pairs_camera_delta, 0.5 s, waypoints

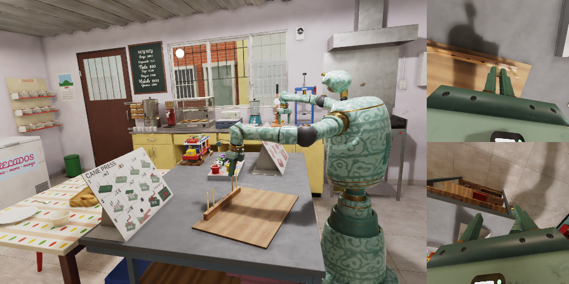R 578 -158 2110, 7 98 21, 97 -11 22, 69. L 88 151 1251, -12 94 32, 50 -22 84, 9. Base. Camera 1413, -7 -97 -21

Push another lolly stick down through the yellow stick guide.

R: position x=+0 y=+0 z=+0 | L: position x=-2 y=-80 z=+46 rotation rx=+0.0 ry=-2.9 rz=-0.9 grip=-9 | base forward=+0 left=+0 turn_left=+0.0
